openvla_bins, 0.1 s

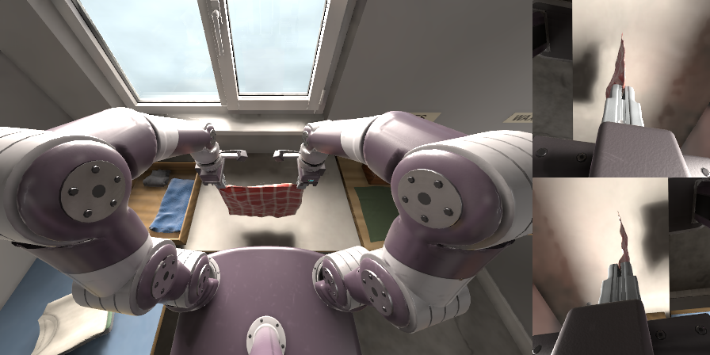R 118 23 595, -2 52 85, 0 85 -52, 2. L -151 21 595, 1 52 86, 1 -86 51, 2. Base. Head 0 55. Camera 1651, 0 -57 -82

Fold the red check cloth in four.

128 128 128 128 128 128 1 128 128 128 128 128 128 0 128 128 128 128 128
